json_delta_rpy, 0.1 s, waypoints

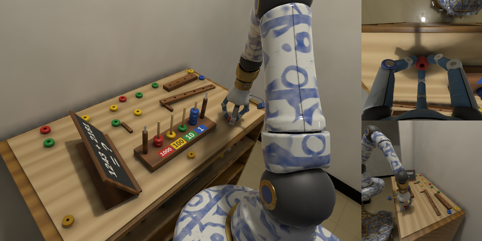R 365 -362 28, 0 1 -100, 51 86 1, 26, tips 0 -20 146, 19 11 146, -19 11 146. Base. Camera 75 305 570, 49 -59 -64, -71 -70 10

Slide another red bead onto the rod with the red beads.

{"arm": {"position": {"x": 0.8, "y": 2.2, "z": 23.7}, "rotation": {"roll": -0.1, "pitch": 0.4, "yaw": 0.2}, "grip": 0.08, "thumb": {"thumb_x": 0.0, "thumb_y": 10.1, "thumb_z": -4.3}, "index": {"index_x": -13.1, "index_y": -7.5, "index_z": -6.2}, "middle": {"middle_x": 12.3, "middle_y": -6.8, "middle_z": -6.1}}, "base": {"forward": -0.1, "left": 0.4, "turn_left": 0.0}}
